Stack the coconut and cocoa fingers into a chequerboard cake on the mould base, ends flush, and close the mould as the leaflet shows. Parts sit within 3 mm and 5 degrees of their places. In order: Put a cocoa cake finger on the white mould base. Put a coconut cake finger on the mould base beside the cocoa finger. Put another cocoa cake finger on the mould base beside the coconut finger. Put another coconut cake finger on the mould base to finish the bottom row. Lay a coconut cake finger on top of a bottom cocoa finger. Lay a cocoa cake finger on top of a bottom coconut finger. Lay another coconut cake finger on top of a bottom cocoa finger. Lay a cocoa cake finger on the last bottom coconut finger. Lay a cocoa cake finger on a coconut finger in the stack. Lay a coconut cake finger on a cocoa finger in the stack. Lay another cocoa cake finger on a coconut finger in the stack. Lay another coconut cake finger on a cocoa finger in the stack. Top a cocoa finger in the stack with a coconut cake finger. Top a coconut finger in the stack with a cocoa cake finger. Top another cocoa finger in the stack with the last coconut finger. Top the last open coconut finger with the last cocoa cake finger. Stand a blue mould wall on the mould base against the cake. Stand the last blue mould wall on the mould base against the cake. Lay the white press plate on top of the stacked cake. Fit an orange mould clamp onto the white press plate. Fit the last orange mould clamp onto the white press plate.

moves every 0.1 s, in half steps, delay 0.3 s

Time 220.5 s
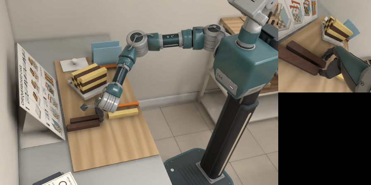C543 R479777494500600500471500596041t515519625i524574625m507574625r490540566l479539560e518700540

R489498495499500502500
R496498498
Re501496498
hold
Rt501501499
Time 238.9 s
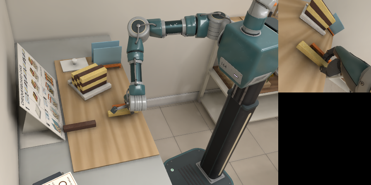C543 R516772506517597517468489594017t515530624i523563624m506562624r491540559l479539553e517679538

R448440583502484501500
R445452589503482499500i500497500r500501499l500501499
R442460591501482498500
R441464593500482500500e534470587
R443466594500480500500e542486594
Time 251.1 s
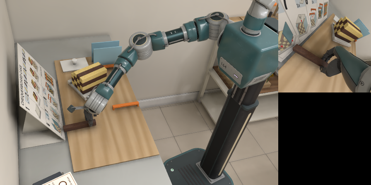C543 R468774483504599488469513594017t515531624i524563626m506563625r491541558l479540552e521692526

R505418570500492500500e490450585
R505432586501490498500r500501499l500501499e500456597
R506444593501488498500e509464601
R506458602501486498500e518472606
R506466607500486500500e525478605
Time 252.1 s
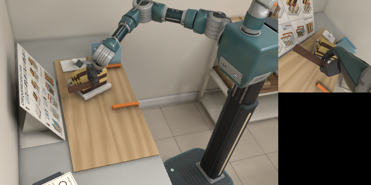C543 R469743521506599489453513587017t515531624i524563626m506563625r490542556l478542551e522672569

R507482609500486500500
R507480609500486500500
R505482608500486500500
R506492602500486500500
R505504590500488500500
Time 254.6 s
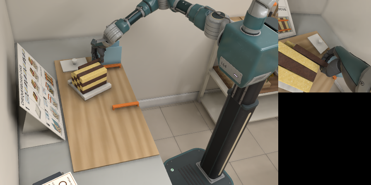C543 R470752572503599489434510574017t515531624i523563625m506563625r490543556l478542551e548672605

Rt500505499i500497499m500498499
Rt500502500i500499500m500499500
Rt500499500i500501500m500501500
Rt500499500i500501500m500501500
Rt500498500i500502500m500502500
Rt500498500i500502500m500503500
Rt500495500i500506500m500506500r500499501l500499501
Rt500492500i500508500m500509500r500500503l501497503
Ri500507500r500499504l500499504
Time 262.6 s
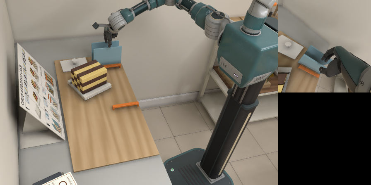C543 R481740595500600500471500596024t515527625i523566625m506566625r490540566l479539560e557669612

R505516498t500505500i500496500m500495500
Rt500505500i500496500m500495500
Rt500505500i500496500m500495500
Rt500505500i500496500m500495500
Rt499500500i500496500m500499500
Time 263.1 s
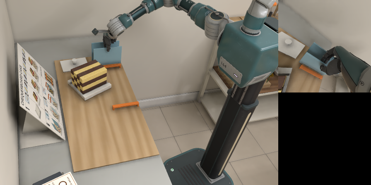C543 R480749596500600500470500595010t515534625i523560625m506559625r490540566l479539560e555670611

Rt500500499i500495500
Rt500505499i500499500m500498499
Rt501511497i500499499m500495498r500500499l500500499
Rt501512497i499499499r500500497l501500497
Ri499497499m499495498
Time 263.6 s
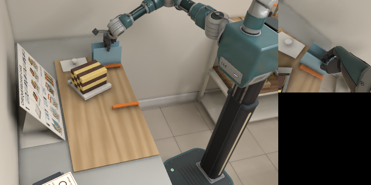C543 R480749596500600500470500595004t515536625i524555626m507556626r490540566l479539560e555670611

Rr500500497
Ri499496498r500500497l500500498
Rt501509497l500500498
R503494499r500500497l500500498
R503472499r500500497l501501498
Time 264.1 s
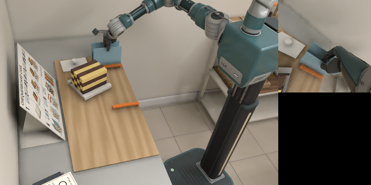C543 R480749596500600500470500595002t515539625i524556626m506556626r490540563l479539557e555670611

R501450498
R500438496
R494440490500498500500m500494497r500501499l500501499
R474448471500490500500
R454458449500482500500
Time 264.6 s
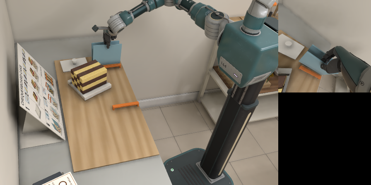C543 R480743596500600500470500595002t515539625i523556625m506555626r490540559l479540554e557670611

R440462433500476500500t500509497r499501499
R434464428502474501500
R434464428502474501500
R436464429500474500500e446492456
R434466428499472502500e448488453
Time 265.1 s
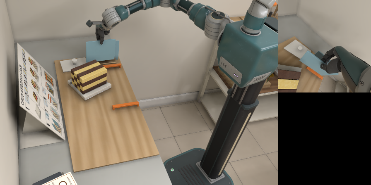C543 R469731585500600500457500590002t515539625i523556625m507555625r490541558l479541553e551670608

R436476429499472502500e451494450
R450510440502478501500e459506454
R467538458501486503500e472510467
R486550479499492502500
R498542495
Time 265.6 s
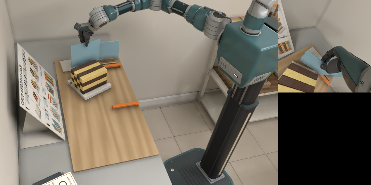C543 R452725567500600500437500578002t515539625i523556625m507555625r490541558l479541553e538669596

R503522499
hold
R504498497
hold
hold
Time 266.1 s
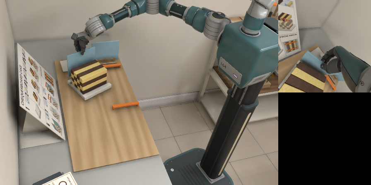C543 R449735563500600500433500575002t515539625i523556625m507555625r490541558l479541553e534672591

hold
R509510500495494502500
R514522498490490502500
R513520500493492501500
hold
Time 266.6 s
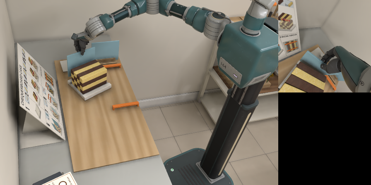C543 R449735563500600500433500574002t515539625i523556625m507555625r490541558l479541553e534672591

hold
hold
hold
R504498500498500499500
R505502503493500496500
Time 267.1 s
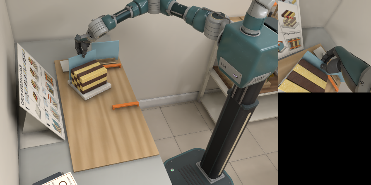C543 R450738562499600495430503571002t515539625i523556625m507555625r490541558l479541553e536673594

R507506504488500494500
R505508503489500495500
R504508500495500497500
R504510497
R504508497501500503500
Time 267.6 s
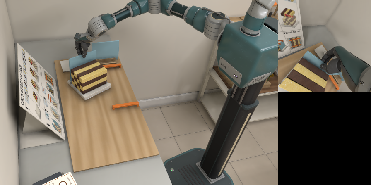C543 R451739563502599490430509571002t515538625i523556625m507555625r490541558l479541553e537673595

R505504496507496508500
R507500495515494514500
R507502495512494511500
R506506496506498505500
R504510500504500502500
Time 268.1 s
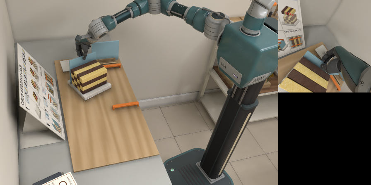C543 R451742562500600492428506570002t515538625i523556625m507555625r490541558l479541553e537673595

R506508501504502502500
R510502503502504501500
R514498503500506500500
R510500503501506498500
R504502497502504496500
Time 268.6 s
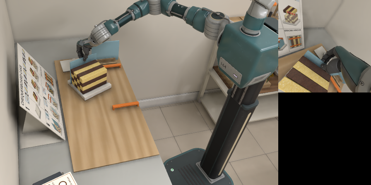C543 R452744562495600497428499569002t515539625i523556625m507555625r490541558l479541553e537674595

R496506494505502496500
R496506491505500496500
R496506491503498495500
R499506493503496495500
R498508495502496496500
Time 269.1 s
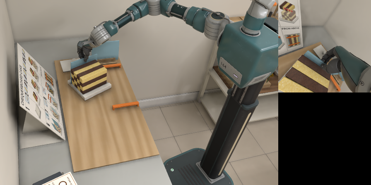C543 R452745562498600499430499572002t515539625i523556625m507555625r490541558l479541553e536675594

R500506496501496498500
hold
R503498499500500500500
R504498502
hold
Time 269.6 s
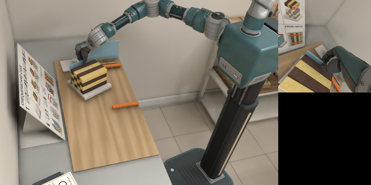C543 R451747561501600501428500570002t515539625i523556625m507555625r490541558l479541553e534676591

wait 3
R504500500t499507498i500498499m499496498
Rt500503500i500499500m500498500
Rt500499500i500501500m500501500
Rt500499500
R504500500t500498500i500502500m500502500
Rt500498500i500503500m500503500
Rt500494500i500505500m500506500r500500501l500500501
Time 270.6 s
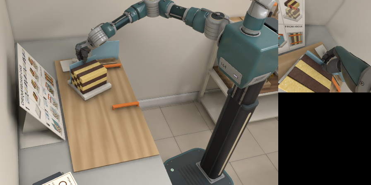C543 R451747561501600501428500570003t516538625i524557625m507555626r490541558l479541553e534676591

Rt500491499i500509500m500509499r500500503l500499503
Ri500507500r500500504l500499504
Ri500503500m500505500r500500503l500500503
Rr500500502l500500502
Rr500500502l500500502
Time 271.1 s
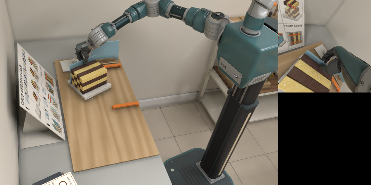C543 R452747561501600501428501570016t516532625i524563625m507562625r490541559l478541554e534676591

Rr500500502
Rt499500500r500500502
Ri500501500r500500502
Rl501499501
R503494499r500499501
R503482499r500499501
R504468500
R511458510499504502500
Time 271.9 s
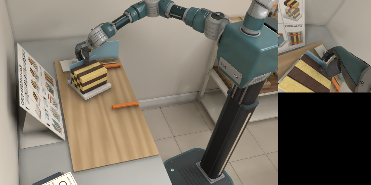C543 R451747561501600501428501570024t515527624i524566625m507567625r490541565l478540558e534676591

R518454525499510502500
R532466552500516500500
R546484577500524500500
R556496596500530500500
R559500604500532500500
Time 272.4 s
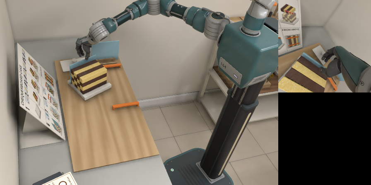C543 R453740564500600500431500572025t515527624i524567625m507567625r490540566l479539559e537674594

R559502604500532500500
R560500603500532500500
R558500597500530500500
R553500590499528502500
R539508568500520500500
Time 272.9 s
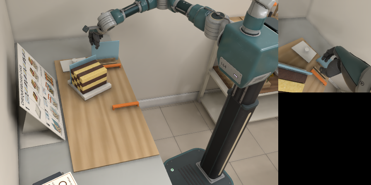C543 R465738588500600500451500587025t515527624i524567625m507567625r490540566l479539559e549671606

R527516543500514500500
R512514520
hold
hold
hold
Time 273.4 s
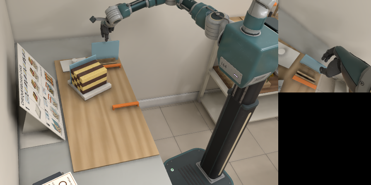C543 R476740608500600499470501595025t515527624i524567625m507567625r490540566l479539559e559669613

hold
R501520503503498499500t500505500i500496500m500495500
R499540506
R500544504i500496500m500495500
R502530501t500504500i500496500m500495500
R504514500t500504500i500496500m500495500
